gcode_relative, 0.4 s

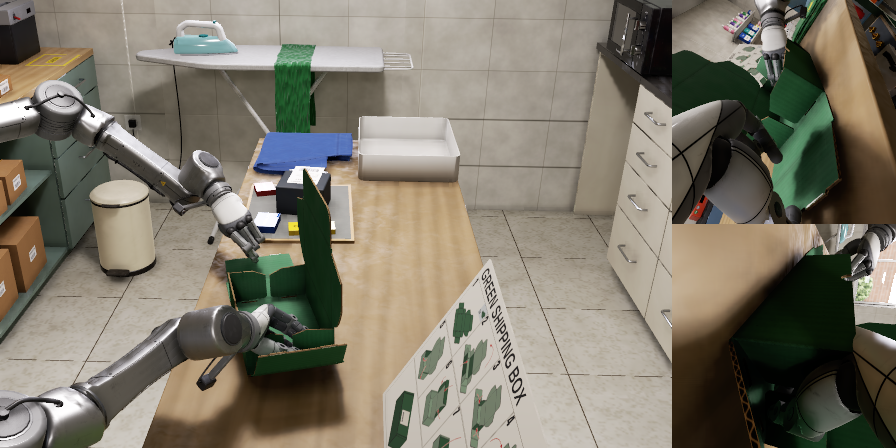R 816 -113 22, 80 0 -60, 0 100 0, 0, tips 17 44 134, 23 58 136, 6 56 134, -11 54 130. L 778 228 29, 45 -23 -86, -11 94 -31, 31, tips 14 -17 123, 17 -80 123, 7 -47 80, -11 -43 71. Base. Camera 626 -1158 792, 21 87 -44, 97 -23 1

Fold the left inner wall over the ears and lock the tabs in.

T1 G91 G1 X-0.3 Y0.1 Z0.3 A0.0 B0.0 C0.0 S0.6
T2 G91 G1 X0.3 Y-12.6 Z20.2 A-0.8 B-0.1 C0.1 S12.5
T2 M100 (thumb) 0.5 -3.8 -0.9
